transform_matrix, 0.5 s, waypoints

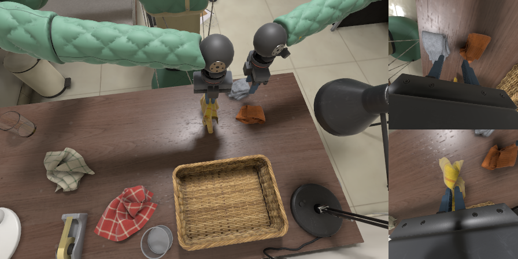R 645 94 166, 0 0 -100, 7 100 0, 8. L 568 260 122, 0 0 -100, 100 0 0, 43. Base. Camera 997 16 740, -40 2 -92, 9 100 -1
right matrix: -0.998 0.065 -0.001 0.645 0.065 0.998 -0.001 0.094 0.001 -0.001 -1.000 0.166; gripper: 0.008
left matrix: 0.000 1.000 0.000 0.568 1.000 0.000 -0.003 0.260 -0.003 0.000 -1.000 0.122; gripper: 0.043
base: 0.000 0.000 0.000

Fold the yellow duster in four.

right matrix: -0.998 0.065 0.002 0.645 0.065 0.998 0.024 0.104 0.000 0.024 -1.000 0.161
